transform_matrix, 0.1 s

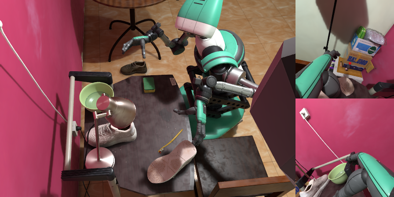R 552 0 891, 31 90 -30, 93 -22 28, 96, tips 15 -12 123, 21 106 124, 4 106 125, -13 107 122, -28 104 102. L 404 553 980, 79 22 -57, 28 -96 1, 96, tips 16 36 106, 21 -130 107, 4 -130 109, -13 -130 104, -30 -123 86. Camera 616 1065 1910, -8 -59 -81, -99 13 1
right matrix: -0.188 0.933 0.306 0.552 0.365 -0.222 0.904 0.000 0.912 0.281 -0.299 0.891; gripper: 0.096; thumb: 0.015 -0.012 0.123; index: 0.021 0.106 0.124; middle: 0.004 0.106 0.125; ring: -0.013 0.107 0.122; little: -0.028 0.104 0.102
left matrix: 0.547 0.278 0.789 0.404 0.166 -0.960 0.223 0.553 0.820 0.009 -0.572 0.980; gripper: 0.096; thumb: 0.016 0.036 0.106; index: 0.021 -0.130 0.107; middle: 0.004 -0.130 0.109; ring: -0.013 -0.130 0.104; little: -0.030 -0.123 0.086

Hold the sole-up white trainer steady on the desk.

right matrix: -0.183 0.944 0.276 0.538 0.483 -0.158 0.861 0.026 0.856 0.291 -0.427 0.856
left matrix: 0.579 0.369 0.727 0.403 0.228 -0.929 0.290 0.569 0.783 -0.002 -0.622 0.938; thumb: 0.015 0.036 0.107; index: 0.021 -0.129 0.108; middle: 0.004 -0.130 0.108; little: -0.031 -0.125 0.083
